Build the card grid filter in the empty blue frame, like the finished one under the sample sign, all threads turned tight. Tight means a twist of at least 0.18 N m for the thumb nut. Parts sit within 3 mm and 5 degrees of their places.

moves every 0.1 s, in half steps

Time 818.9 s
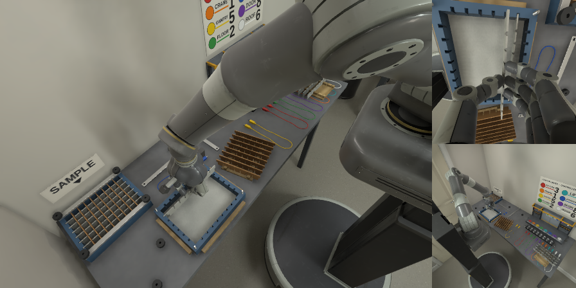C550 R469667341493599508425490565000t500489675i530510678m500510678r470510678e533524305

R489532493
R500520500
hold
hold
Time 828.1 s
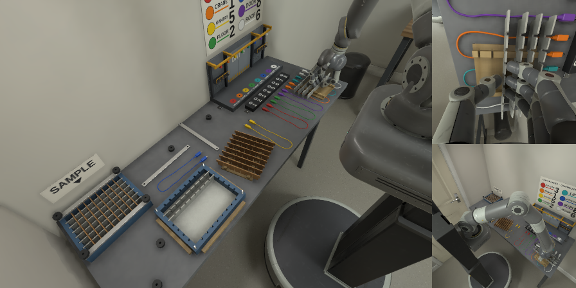C550 R617678487489599511428484567005t500484676i530513678m500513678r470513678e617525429

hold
Rt500505500i500496500m500496500r500496500
Rt500501500i500501500m500499500r500501500
Rt500505497i500498499m500498499r500498499
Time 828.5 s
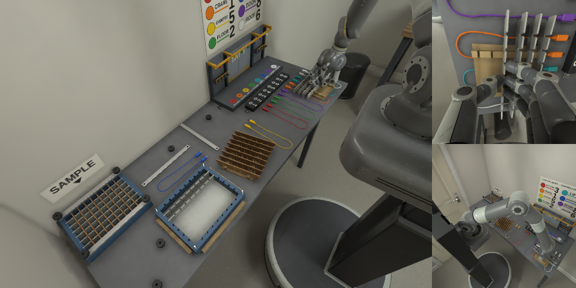C550 R617678487489599511428484567000t500487676i530511678m500511678r470511678e617525429

Rt500510495i500495498m500495498r500495498
Rt500514493i500492497m500493497r500492497
Rt500513494m500493497r500493497
R500494500m500493497
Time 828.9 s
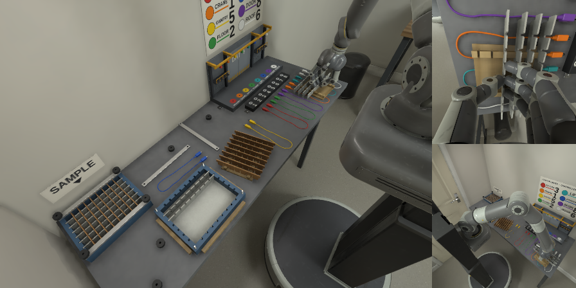C550 R617678487489599511428484567000t500489675i530510678m500510678r470510678e617525429

R500484500
R500470500e483480491
R500458498e481470485
R498458500e489470483
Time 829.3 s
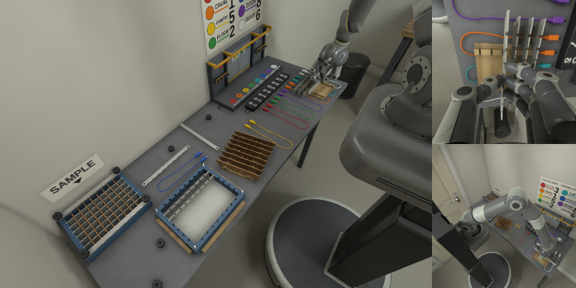C550 R617671487489599511428484567000t500489675i530510678m500510678r470510677e615521426

R500468500e493480487
R500480500e495488492
Re498496498
R500498500
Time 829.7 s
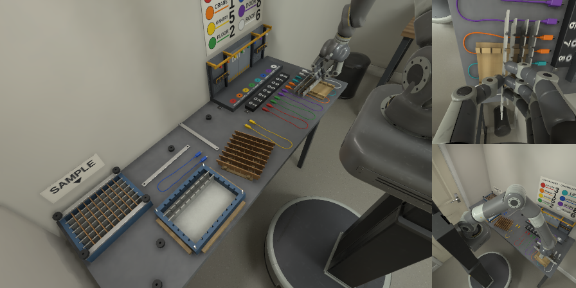C550 R617667487489599511428484567000t500489675i530510678m500510678r470510677e614518424

hold
hold
R500488500
R496476496
R476474476
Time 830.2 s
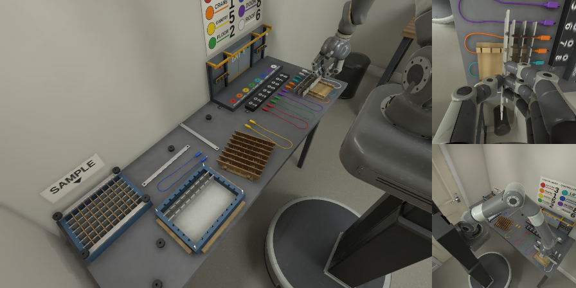C550 R616664486489599511428484567000t500489675i530510678m500510678r470510677e613516423

R454480451498500498500
R437488437
R426496427
R424500422
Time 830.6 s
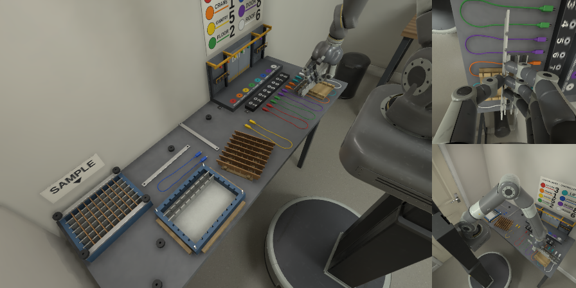C550 R602662471489599511428485567000t500489675i530510678m500510678r470510677e606508417

R426500421
R426500423498498500500
R424500424
R424502422
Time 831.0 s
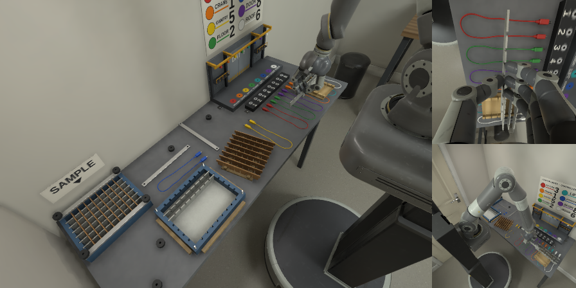C550 R585662454489599510427485567000t500489675i530510678m500510678r470510677e599502411

R424500422498500500500
R426500423
R424500424
R426500423498498500500
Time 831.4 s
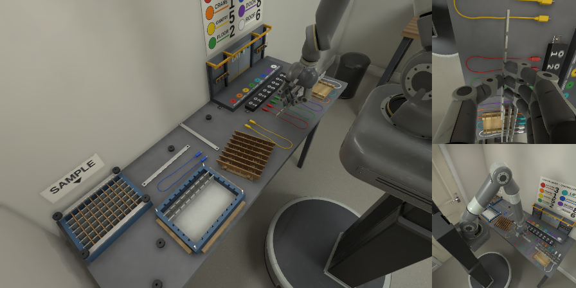C550 R568662436490599510427486567000t500489675i530510678m500510678r470510677e589499405

R426500423
R424500422
R424500422498500498500
R424500422
